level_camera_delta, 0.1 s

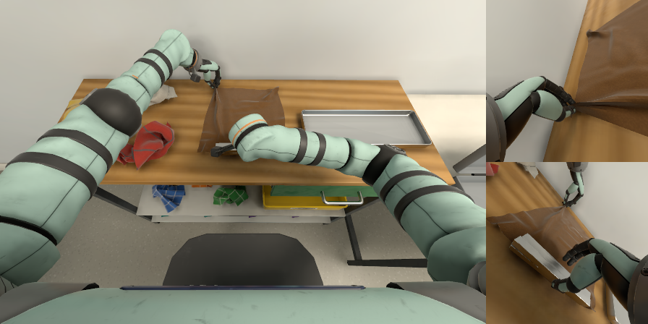R 7 470 309, 0 100 2, 1 -2 100, 40, tips 12 13 104, 18 66 105, 3 66 105. L -107 484 577, 2 100 2, -72 3 -70, 0, tips 12 -36 103, 18 -47 105, 3 -46 104. Base. Head 0 55. Camera 1355, 0 88 47, 100 0 0

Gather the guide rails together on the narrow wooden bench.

R500492500500500500501t500500500i500500500m500501500 L500500500t501490496i499507497m500501499 B500500500 E499500
